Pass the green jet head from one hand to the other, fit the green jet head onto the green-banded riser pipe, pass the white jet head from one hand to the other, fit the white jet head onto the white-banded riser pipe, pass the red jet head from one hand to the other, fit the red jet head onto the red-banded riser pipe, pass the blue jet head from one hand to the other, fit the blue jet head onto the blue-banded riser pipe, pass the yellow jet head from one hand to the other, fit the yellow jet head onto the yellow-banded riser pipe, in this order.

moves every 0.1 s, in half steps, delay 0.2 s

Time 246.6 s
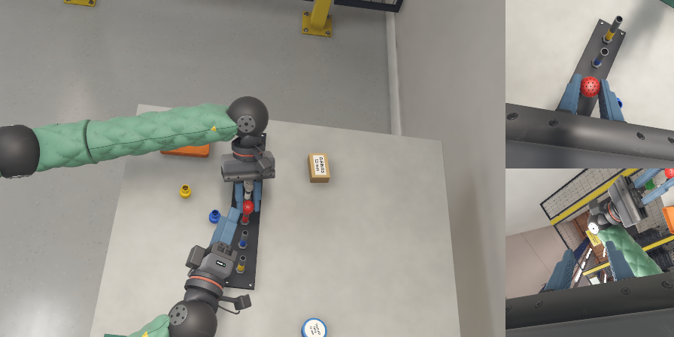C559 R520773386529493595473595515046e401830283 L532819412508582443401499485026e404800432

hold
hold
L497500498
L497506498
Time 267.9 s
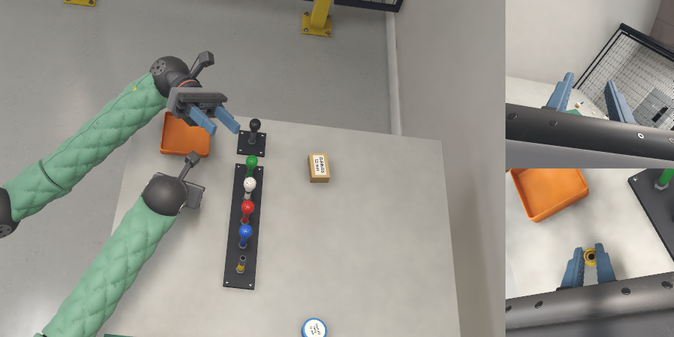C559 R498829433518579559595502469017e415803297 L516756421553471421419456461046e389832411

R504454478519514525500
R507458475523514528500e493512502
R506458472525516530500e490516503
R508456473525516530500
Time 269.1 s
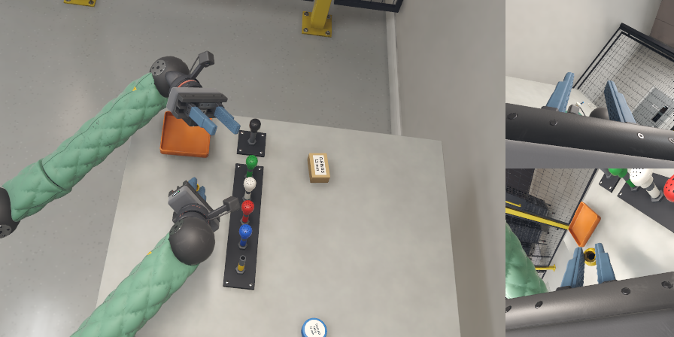C559 R504804418503550587562567460017e412813289 L516756421553471421419456461046e389832411

R511454470525516530500e486514512
R512456471525516530500e486514515
R511456473525516530500e487514513
R512456471523516528500e489512511
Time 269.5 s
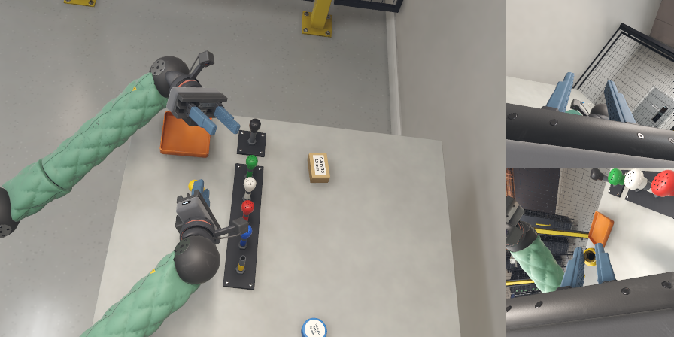C559 R507796413504534594541585467017e409818289 L516755421553471421419456461046e389832411

R513456470523516528500
R513454470525516530500
R512456469525518530500
R515456468525518530500 L496498492
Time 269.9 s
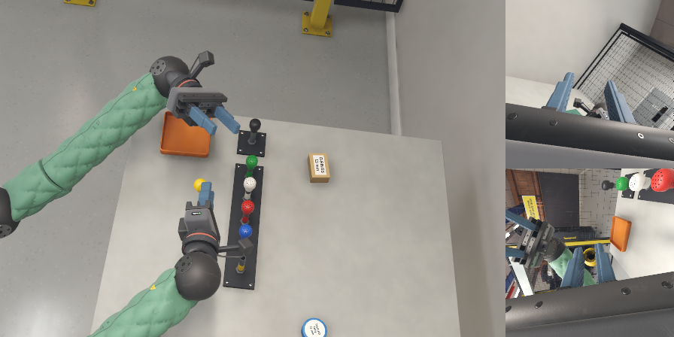C559 R510788407509520598518596479017e405822289 L516755421553471421419456461046e389832411

R515456468525516530500 L494504485
R513458470525516530500 L492514471
R515456468525516530500e497506498 L490524454498498499500e491520463
R513456470523516528500e503502487 L487530442e486528453
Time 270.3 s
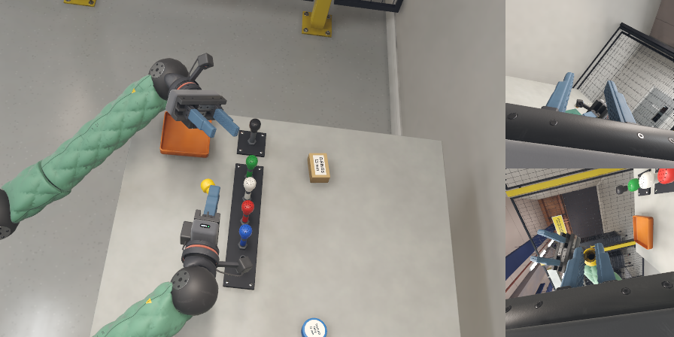C559 R513780401518506598495600495017e401827290 L515757419553471421419457461046e388834409

R514458465522516527500 L485532435e484528452
R511466473520514523500 L485526448498500499500
R506474482515510517500 L488518463
R503484490508504509500 L493510479
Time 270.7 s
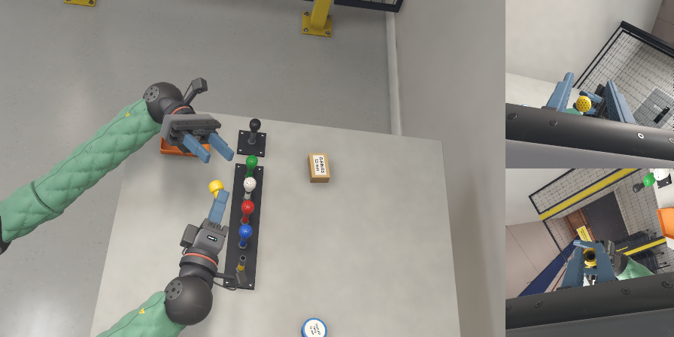C559 R516772395529495596476596512017e400829288 L513764407554469422419457461046e384840400

hold
hold
hold
R497494498500502500500
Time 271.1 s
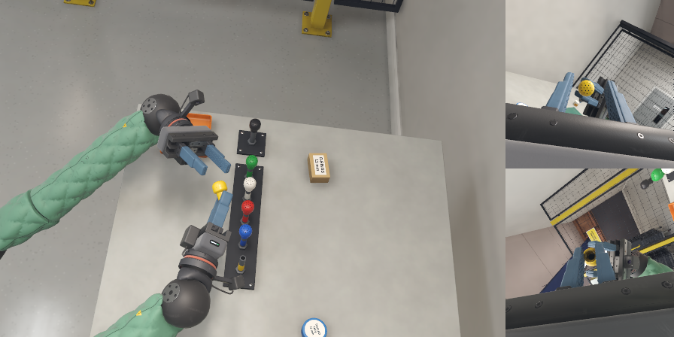C559 R517771394530493595473595516017e399830289 L512766405554469422419457461046e383842398

hold
hold
hold
hold
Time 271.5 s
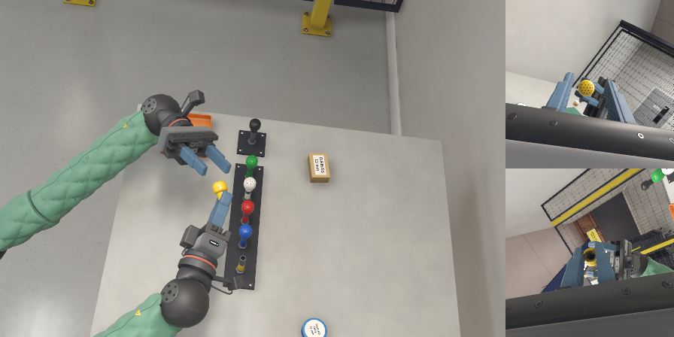C559 R517770394531493595473595516017e399830289 L512766405554469422419457461046e383842398

hold
R497498500
L497496500
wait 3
L500498490
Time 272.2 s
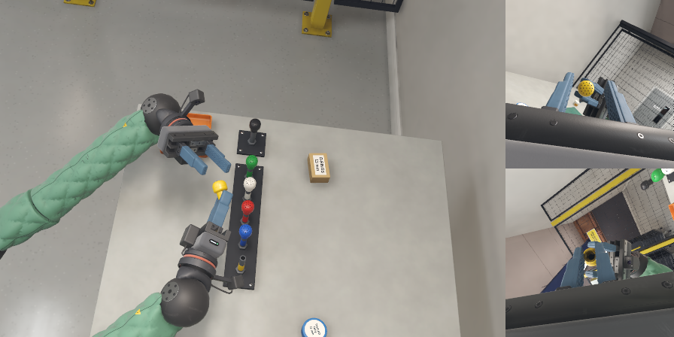C559 R517771395531493595473595516017e399830289 L512766405554469422419457461046e383842398

L502500484502500501500
L505504474
L507504468504502501500
L509504466
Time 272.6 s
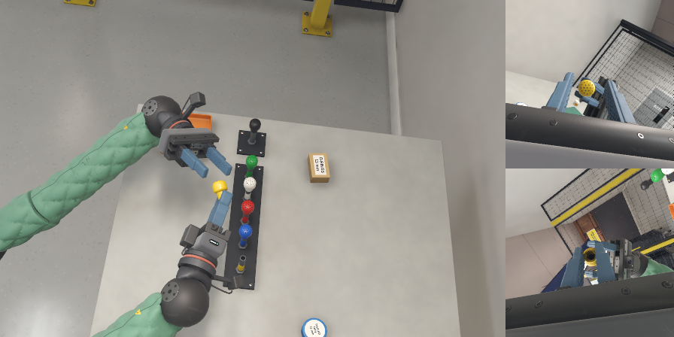C559 R517771395531493595473595516017e399830289 L513766403554470421419456461046e383842397

L508502471
L504504475
L501500483
L499498492
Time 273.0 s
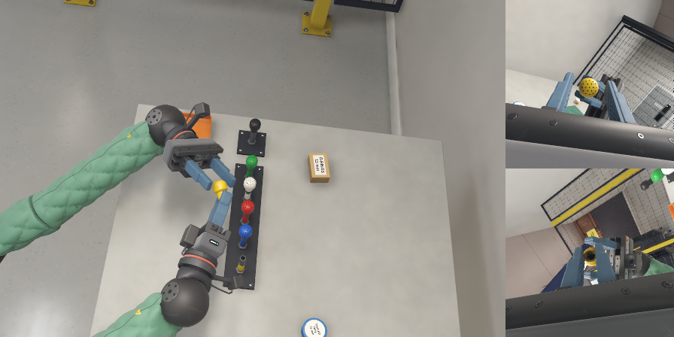C559 R517771395531493595473595516017e399830289 L515768397553471421419457461046e383842395

hold
L498496499500500500460
L498496499500500500460
L498496499500500500460
L497496498500500500460
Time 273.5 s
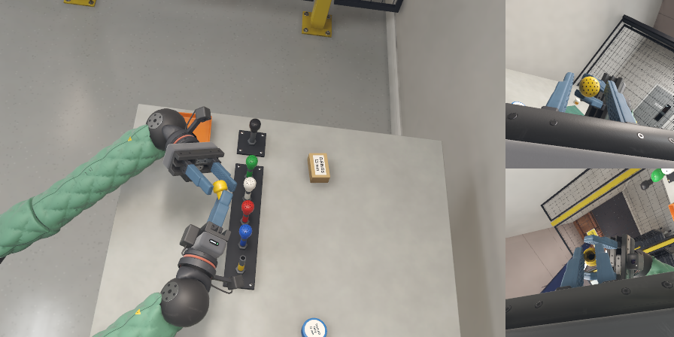C559 R517771395531493595473595516017e399830289 L515768396553471421419457461046e383842395

L497496498500500500490e509492495
L497496498500500500490
R498494496500500500529 L497496498500500500490
hold
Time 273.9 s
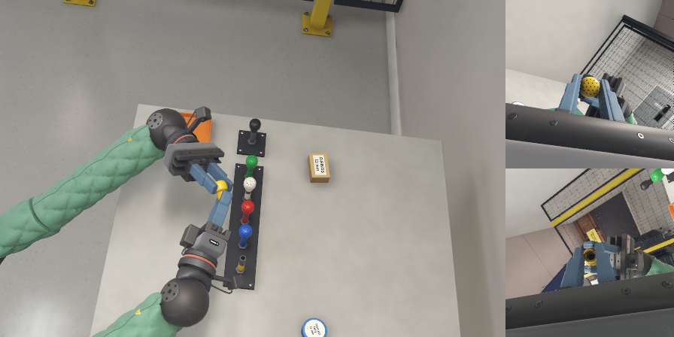C559 R517771395531493595473595516017e399830289 L515768396553471421419457461026e383842394

R497496498
hold
R498496496
R501498486 L496494505
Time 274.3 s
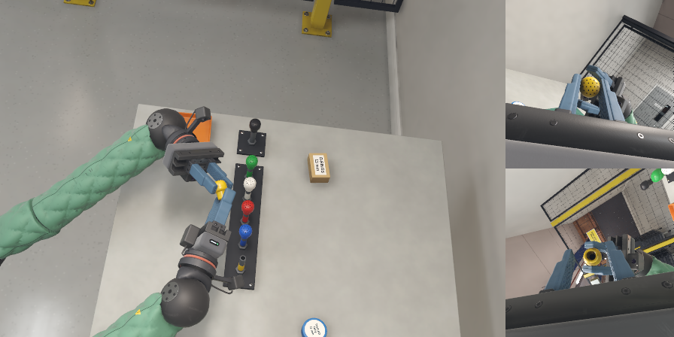C559 R517771394531493595473595516046e399830289 L515768396553471421419456461026e383842394

R505502474 L493492512503500500500
R510506452 L493498515508504499500
R514508433 L496506512517508498500
R517506417 L504518498527512498500
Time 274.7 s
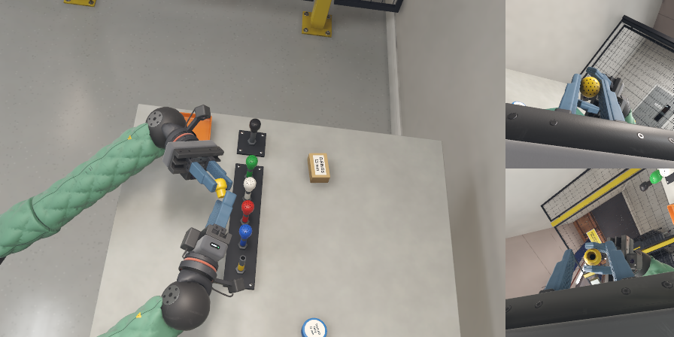C559 R518771391531493595473595516046e399830286 L515768398553472420419457461026e383842397

R513502419 L509528485532516497500
R507500432e508502473 L511536476537518498500e529460548
R504498455 L511538476537518498500e530458543
R499494479 L511538476540518498500e531456542
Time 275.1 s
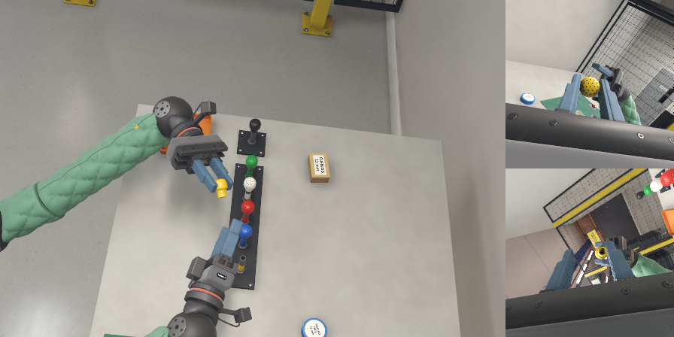C559 R521773376531493595473595516046e400832277 L516773397545486412414466462026e386836407

L512536479540518498500
L513538477540518498500
L513536477537518498500
L513538477538518497500
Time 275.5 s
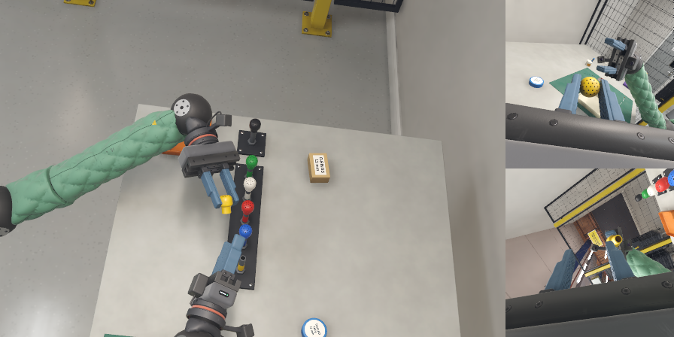C559 R522773372531493595473595516046e400833276 L519781393533511406409477465026e391829415

L512536479537516498500
L512536481537516498500
L512536481538518497500e538446509
L512536481538518497500e538446504
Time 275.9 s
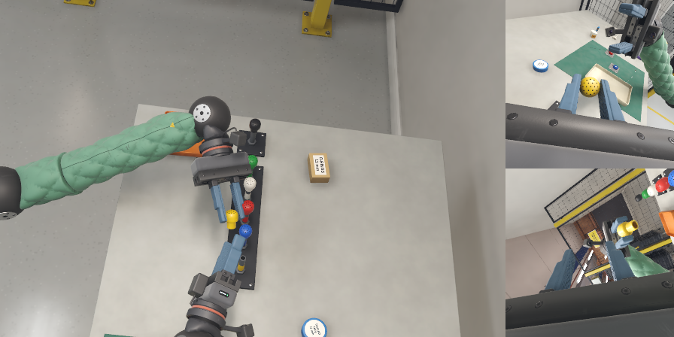C559 R522773372531493595473595516046e400833276 L522790389522535409405486472026e396820421

L512536481538518497500e537446501
L514534483538516497500
L514536483537516498500
L514534483537518498500
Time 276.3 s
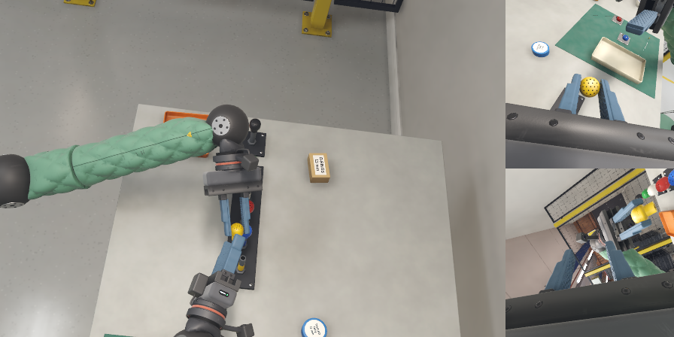C559 R522773372531493595473595516046e400833276 L525798385511557419402494482026e401811422

L512534484537518498500
L510538487531514496500
L507540491524510498500
L502532494514504498500
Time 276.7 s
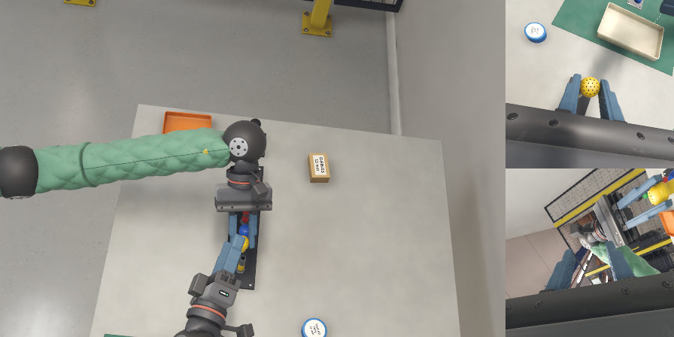C559 R522773372531493595473595516046e400833276 L529807382503576435400499494026e406803422

L501520496506502499500
L498510499
hold
hold
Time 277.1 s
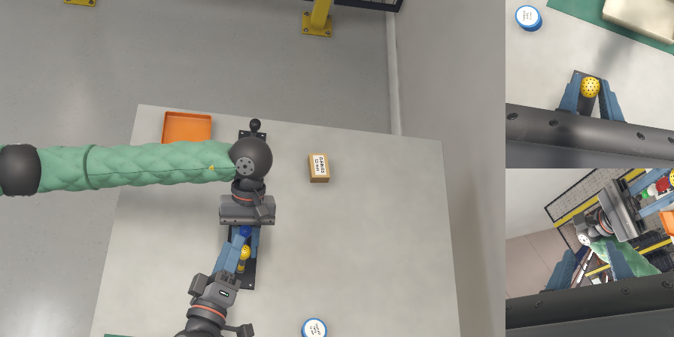C559 R522773372531493595473595516046e400833276 L530814382502581442400500497026e407803422

hold
L498496496
hold
L496496495
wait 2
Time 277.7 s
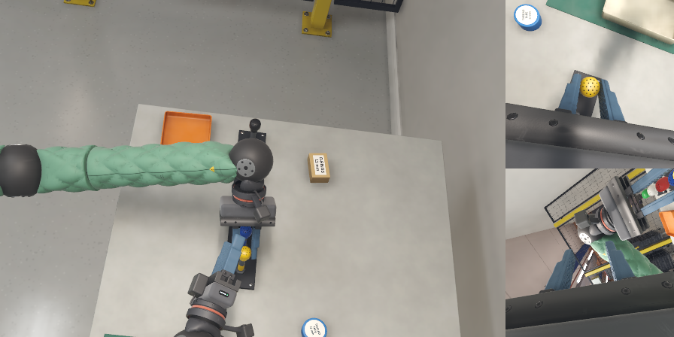C559 R522773372531493595473595516046e400833276 L530814381502581442400500497026e407803422

hold
L498498499501500498500
L500502500e512492481
L499508502503500500500
L497510498
L496510499
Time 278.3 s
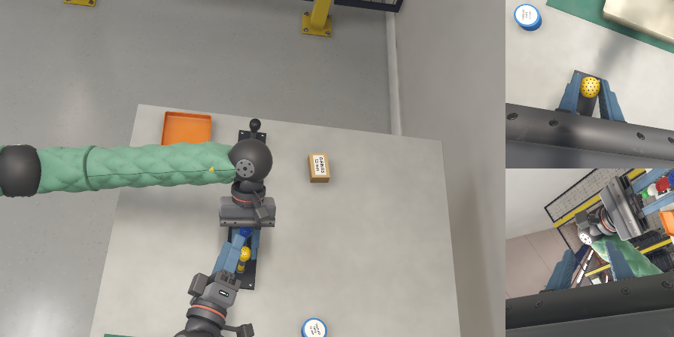C559 R522773372531493595473595516046e400833276 L530814382502581442400500497026e406804421

L498510499
L498518499
L498522499
R500498497 L498524499
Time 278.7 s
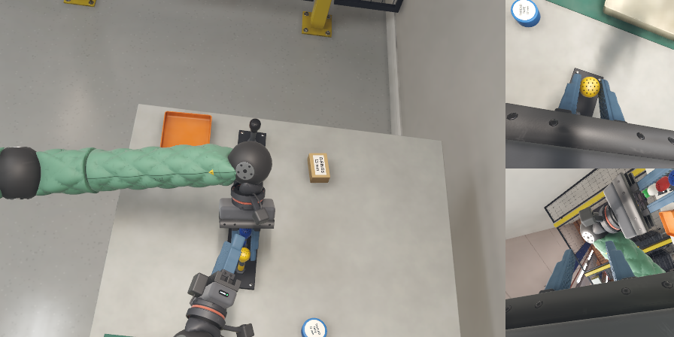C559 R521773372531493595473595516046e400833276 L530817382502582442400500497026e406805421

L498522499
hold
hold
L498508496
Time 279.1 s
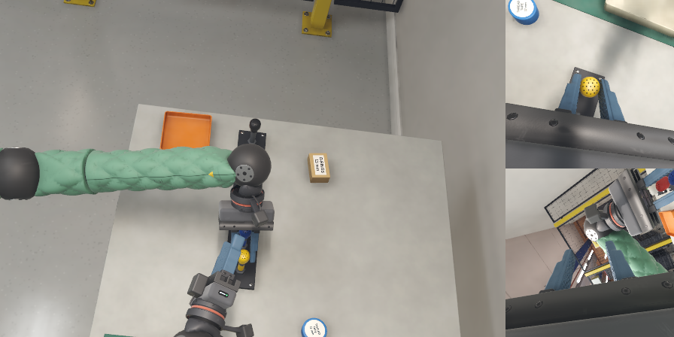C559 R522773372531493595473595516046e400833276 L530819382502581442400500497026e406805421

L498504496
L498498496
L497494498
hold
hold
